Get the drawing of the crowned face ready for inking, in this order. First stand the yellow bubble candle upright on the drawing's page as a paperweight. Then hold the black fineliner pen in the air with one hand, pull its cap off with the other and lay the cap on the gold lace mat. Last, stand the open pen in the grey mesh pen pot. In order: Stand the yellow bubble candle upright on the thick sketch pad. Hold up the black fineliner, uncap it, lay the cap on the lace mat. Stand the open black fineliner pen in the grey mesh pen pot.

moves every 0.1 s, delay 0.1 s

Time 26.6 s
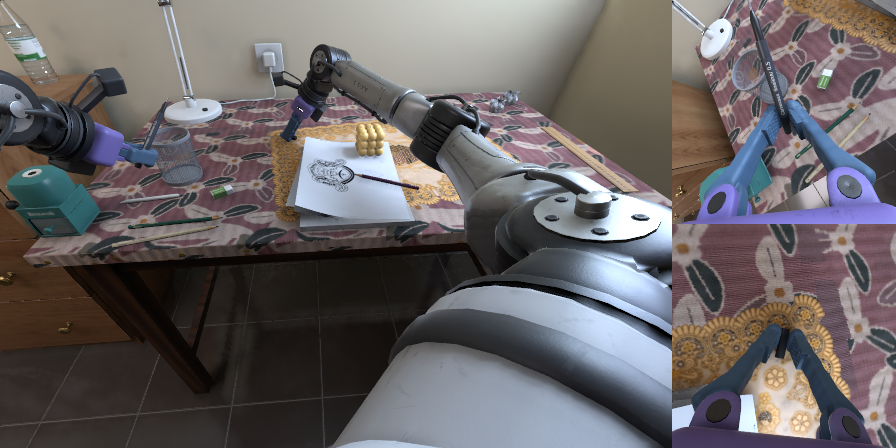C543 R469590434446582517530500595010e547555362 L424563360509564576595519473006e414563245

L503502501502490486500
L503502501502492489500
L501501500501494493500
L501500500501497496500
hold
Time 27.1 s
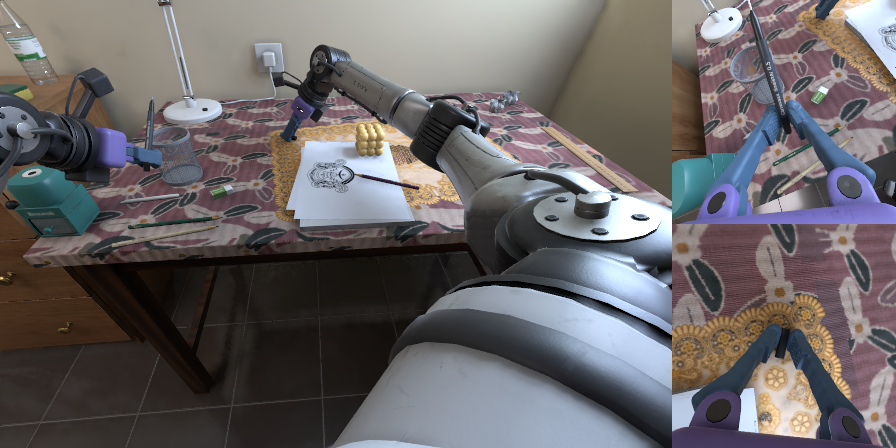C543 R469590434446582517530500595010e547555362 L425564360510559580599499488006e415567244

hold
hold
R500500500500500500510
hold
hold
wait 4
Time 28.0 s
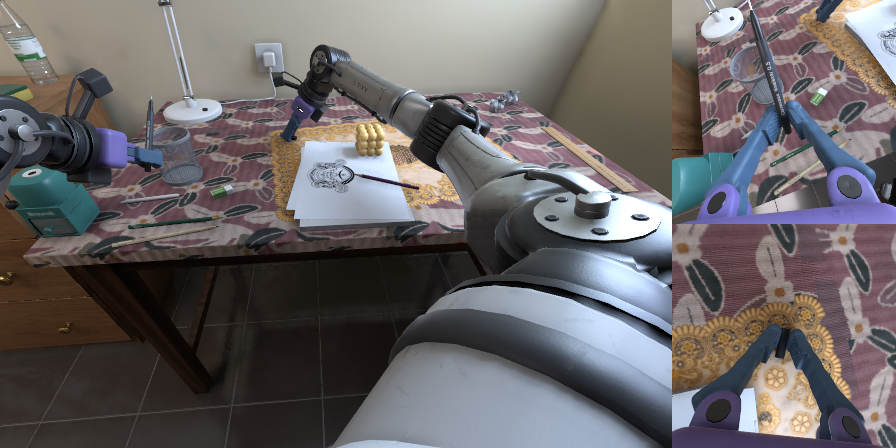C543 R469590434446582517530500595019e547555362 L425564360510559580599498488006e415567244

hold
R500498500
R500489500
R499478498499500500510
R495467491497502501500
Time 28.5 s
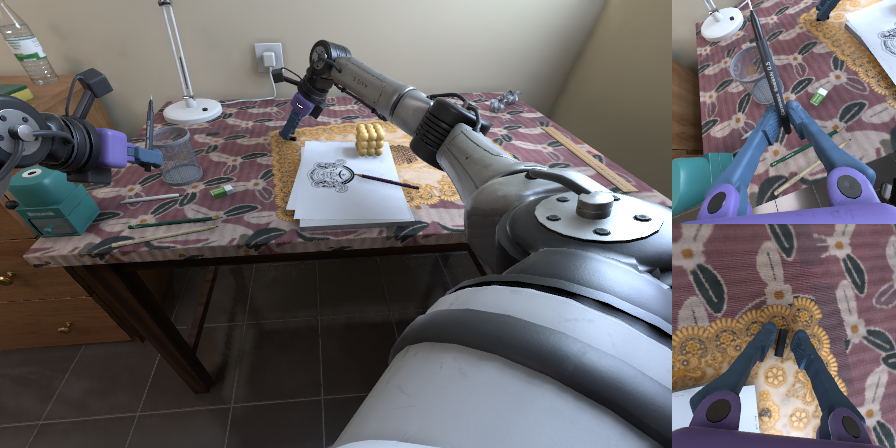C543 R469585434446582517530500595020e547553362 L425564360510559580599498488006e415567244

R489461483495504501500
R483465474493506501500
R478472466491508502500
R476476463489508502500
R476475463489508502500
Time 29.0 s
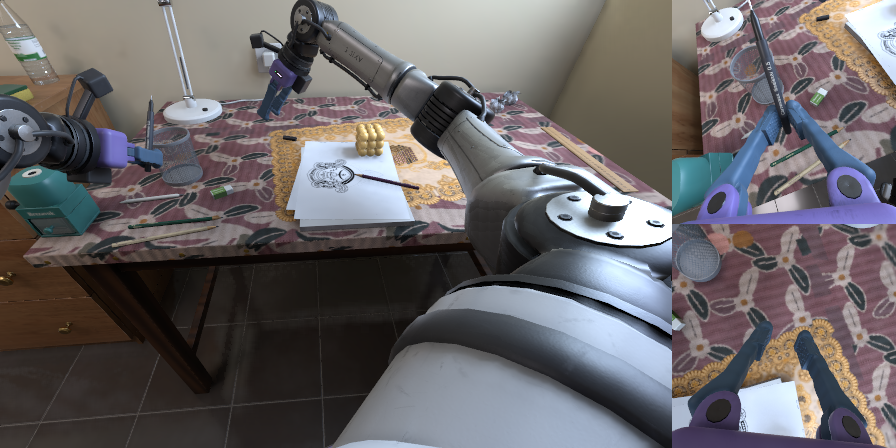C543 R459567419445583511541515590030e546549363 L425564360510559580599498488006e415567244

R475475462489508502500
R476475462489508502500
R476475462489508502500
R476474463489508503500e487490501
R475474463489509503500
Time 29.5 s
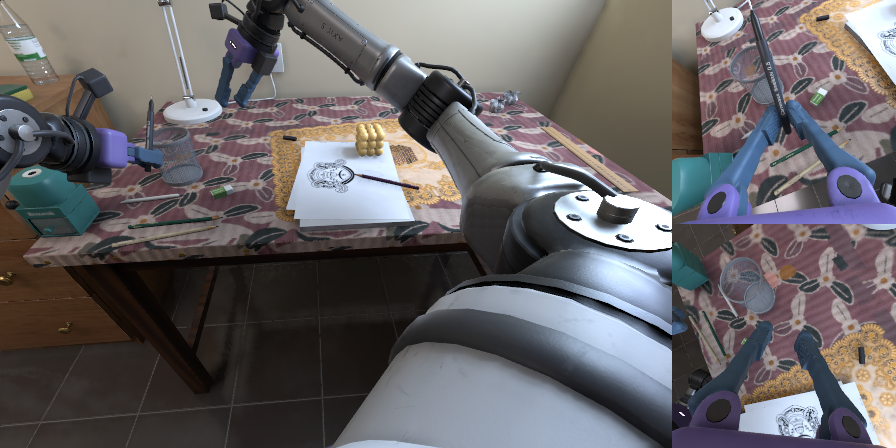C543 R446553397443582503554534577030e540545363 L425564360510559580599498488006e415567244

R476475463489509502500
R476476462489508502500
R476477463489508502500
R477487468491506502500
R479500474494504502500
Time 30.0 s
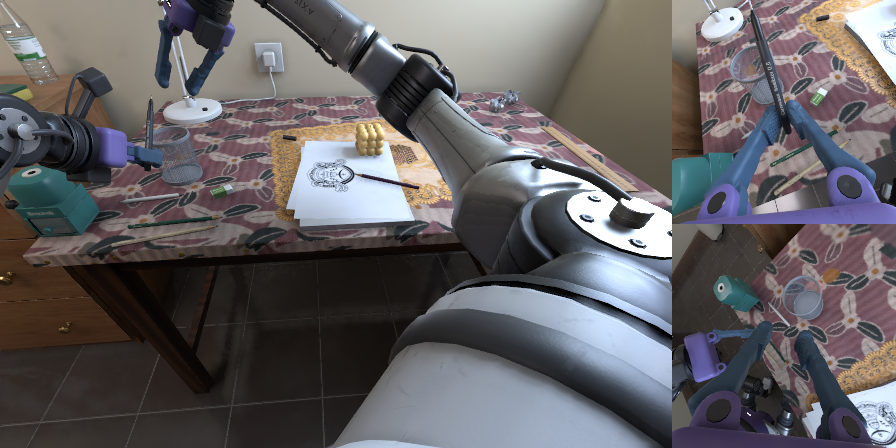C542 R433541377440580496563550560030e531540362 L425564360510559580599498488006e415567244

R483514481496503501500
R486522486
R488522491
R491518494
R496510496
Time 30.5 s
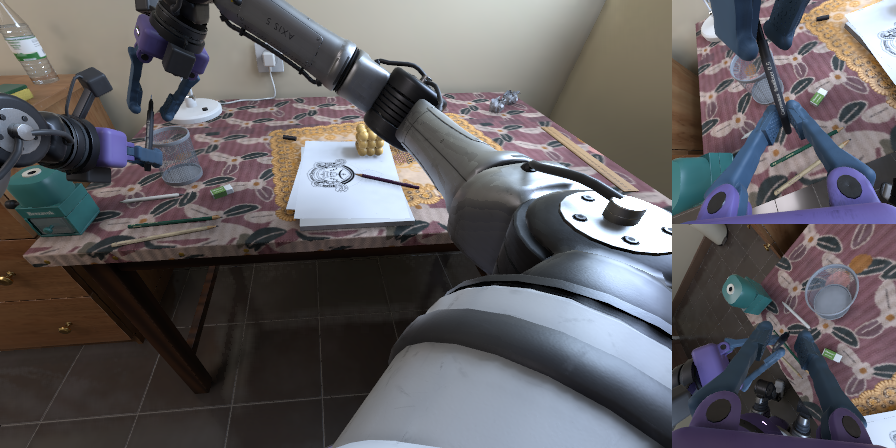C543 R425550370440580495564552556030e528545361 L425564360510559580599498488006e415567244

R499503498
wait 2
R500500501500500500470
hold
R500500500
hold
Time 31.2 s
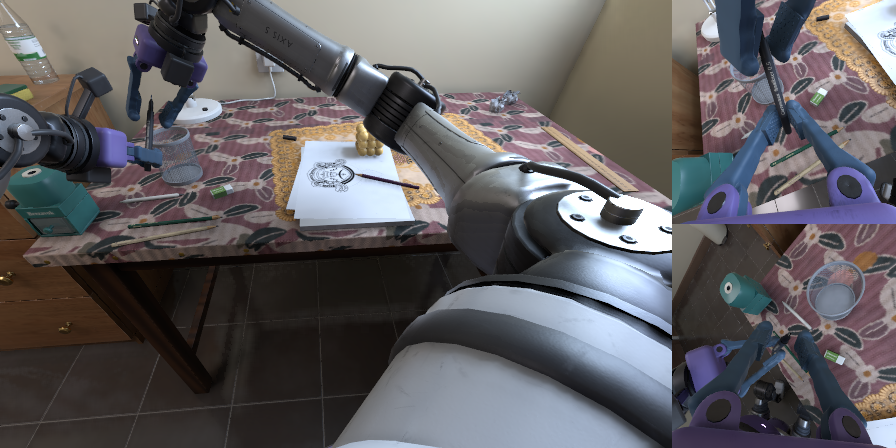C543 R425551369439579495564552556018e528546361 L425564360510559580599498488006e415567244

hold
hold
L500500500500500500526
hold
hold
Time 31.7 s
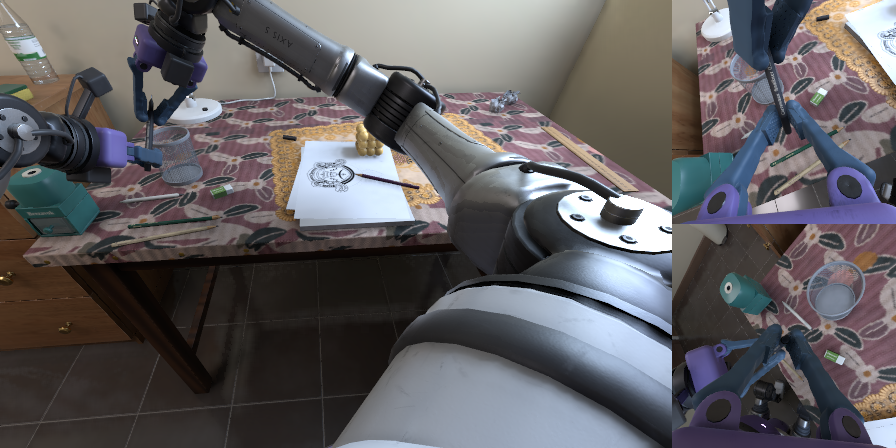C543 R425551369439579495564552557008e528546361 L425564360510559580599498488016e415567244

hold
R500495504 L499497496
R501487511 L498491488
R499483517504500499500 L497484478e491505491
R495484522510500496500 L496477470
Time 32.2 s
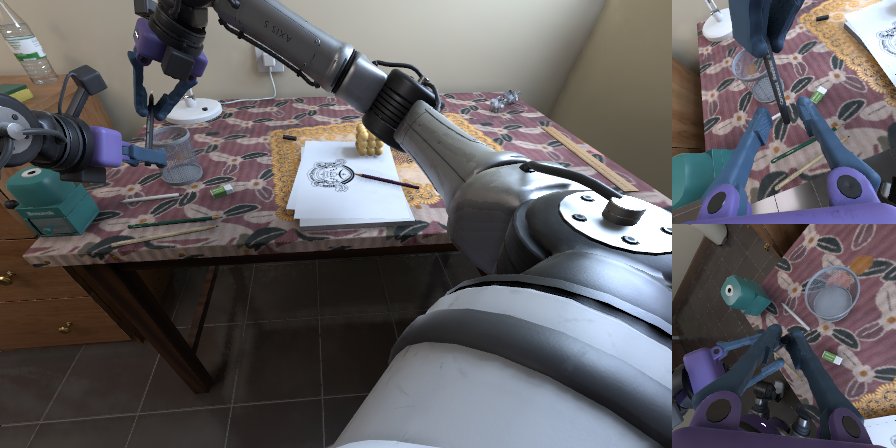C543 R425547373440580496564552557008e526543361 L425561356510559580599499489032e412568242

R491489523515500494500 L496477470
R489494520517501494500 L497483477
R489497519517501494500 L498490486
R489497519517500494500
R489497519517500494500
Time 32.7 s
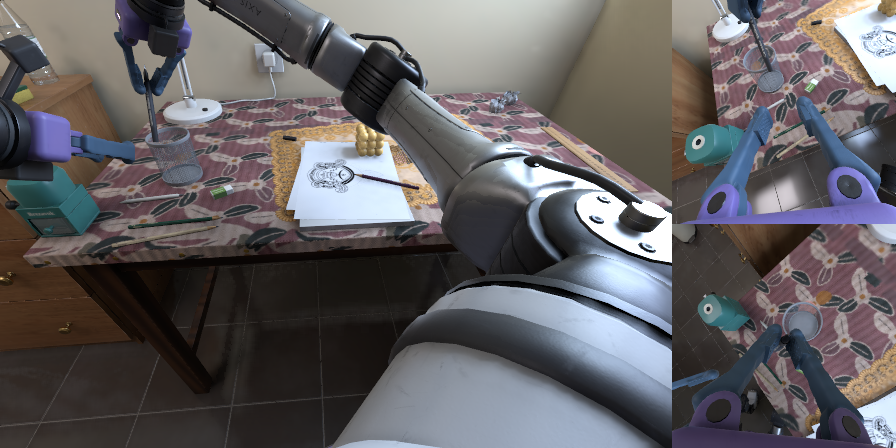C543 R420543384449584519568526568008e516534358 L423552344510559580599499489032e407569237

R490497518517501494500 L500500500
R491497516515501494500
R493497511511500496500
R496498507507500498500
hold
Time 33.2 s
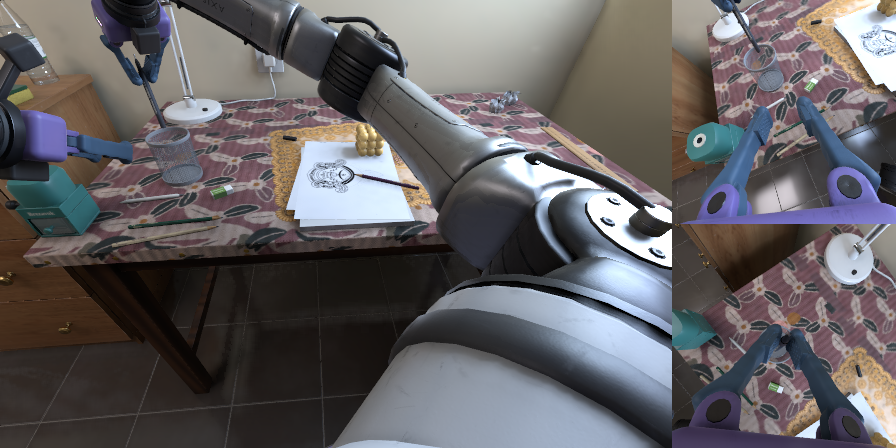C542 R415542392457580541570501572008e510530355 L423552344510559580599498488032e407569237

hold
hold
R500510500
R500521499
R500532500
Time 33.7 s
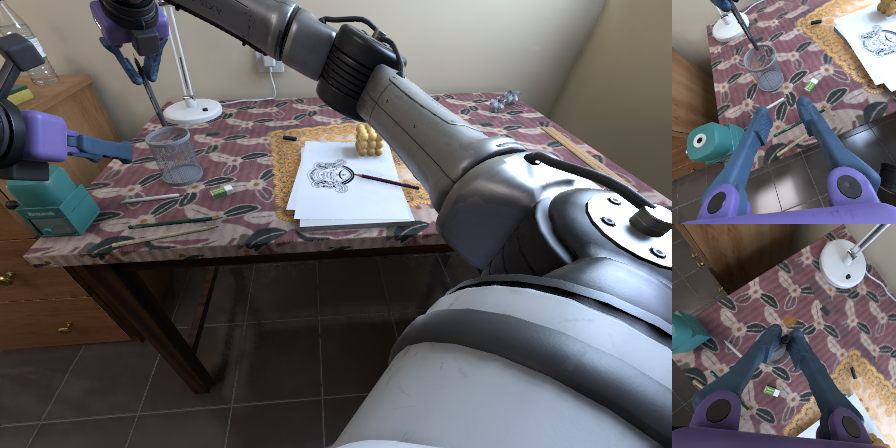C542 R415544393457580543570500571008e511533356 L423552344510559580599499488032e407569237

R500538500
R499540499
R500536500
R500528500
R500520500
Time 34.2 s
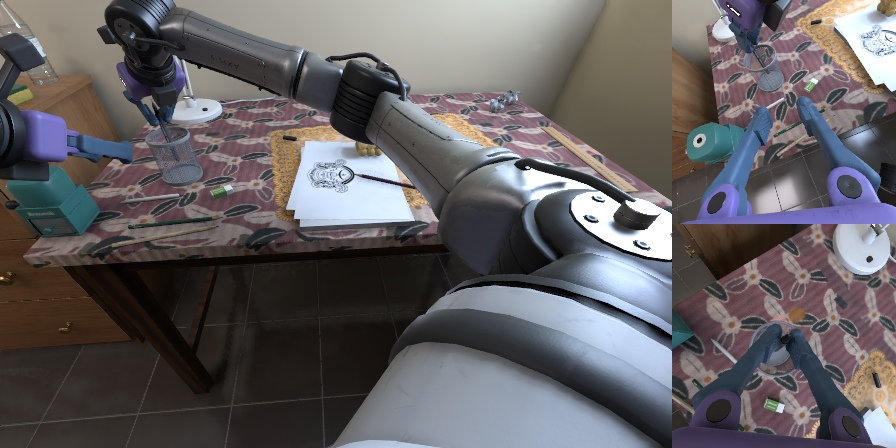C543 R415564393457580542570500571008e515542358 L423552344510559580599499488032e407569237

R500514500
R500510500
R500505500
hold
hold
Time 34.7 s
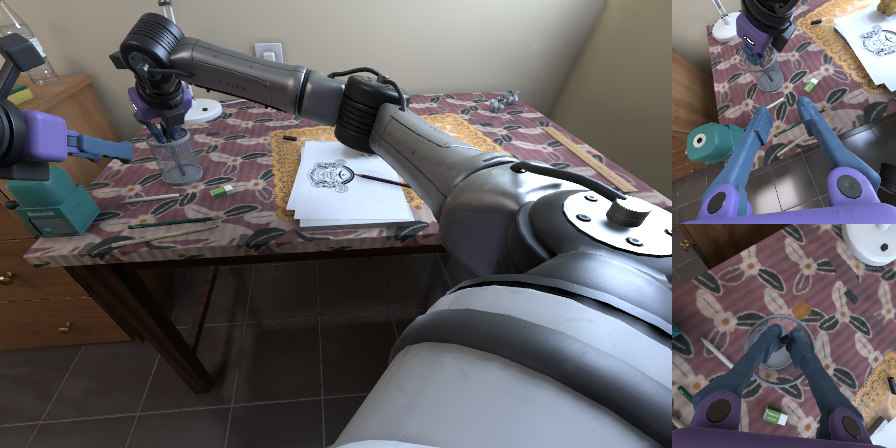C543 R415570393457580542570500571008e515545358 L423552344510559580599499488032e407569237

R500500500500500500511
hold
hold
hold
R501498499
R504490496
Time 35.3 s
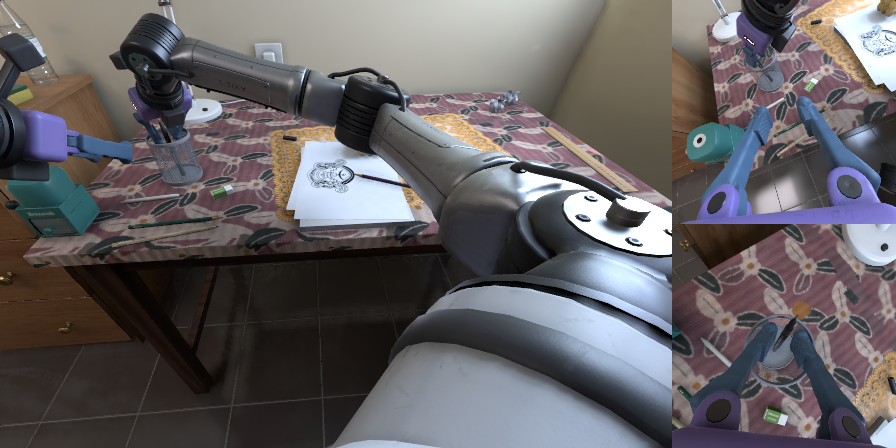C543 R415570392457580542570500571019e516545358 L423552344510559580599499488032e407569237

R507480493500500500531
R512472488
R517469482
R523469478
R525473475
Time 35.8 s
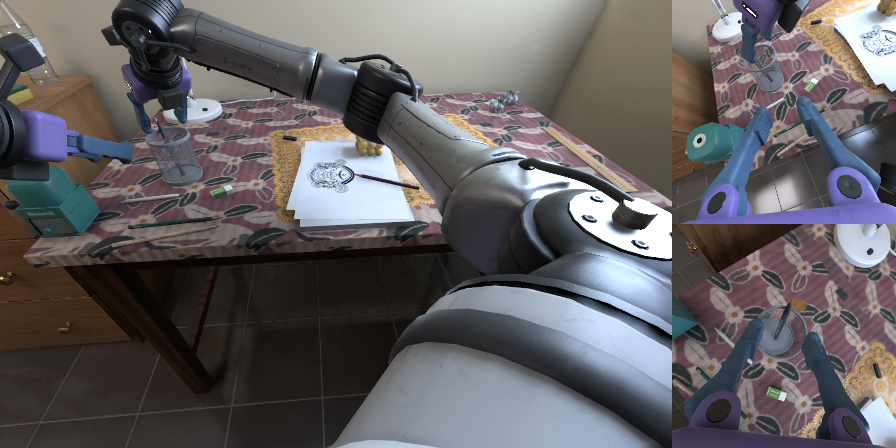C543 R421557386457579543570500571050e522539360 L423552344510559580599498488032e407569237

R521481479
R515488485
R507494493
hold
hold
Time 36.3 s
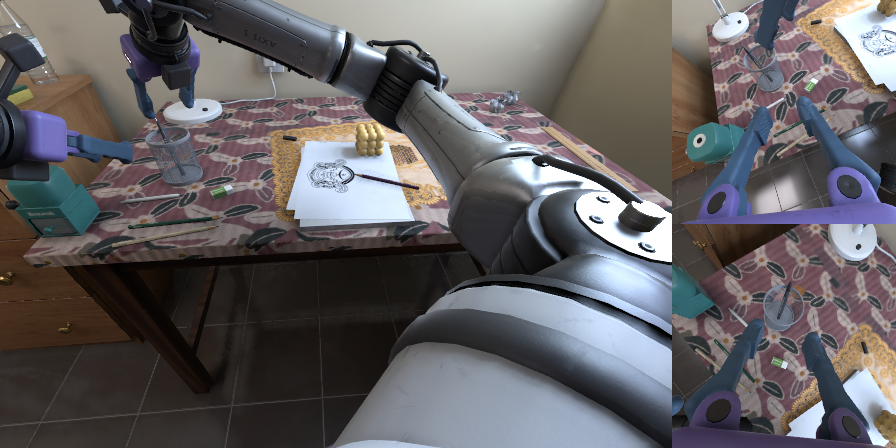C542 R430549378457580543570500571050e527537361 L423552344510559580599498488032e407569237

R500500500
hold
hold
hold
hold
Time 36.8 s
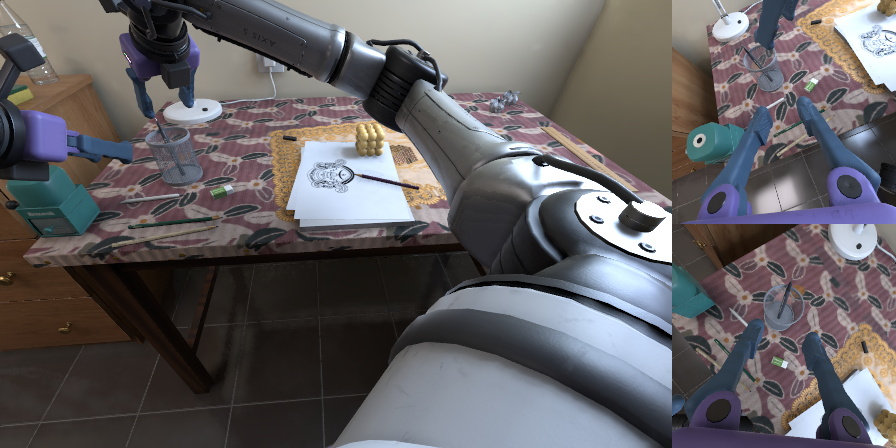C543 R430549378457580542570500571050e527537361 L423552344510559580599499488032e407569237

hold
hold
hold
hold
hold
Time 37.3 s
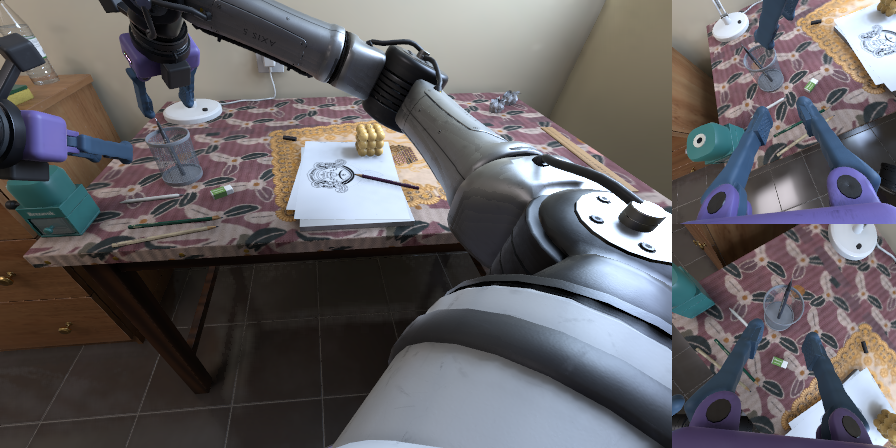C543 R430549378457580542570500571050e527537361 L423552344510559580599499488032e407569237

done
